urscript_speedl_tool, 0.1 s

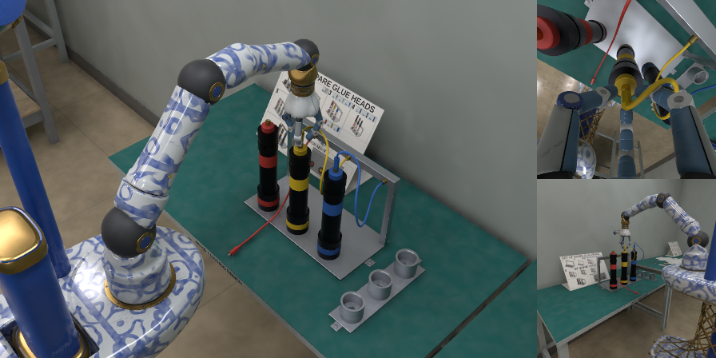R 81 1059 1307, 1 100 1, 73 0 -68, 26, tips 0 -21 146, 18 11 146, -18 10 146. Base. Camera 2132, 0 68 73, 100 0 0

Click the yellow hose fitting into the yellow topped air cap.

speedl(in_tool([0.003, -0.001, 0.003, 0.00, 0.00, 0.00]), a=5)
rq_move(205)
set_thumb([0.000, 0.000, 0.000])
set_index([0.000, 0.000, 0.000])
set_middle([0.000, 0.000, 0.000])
set_base([0.000, 0.000, 0.00])
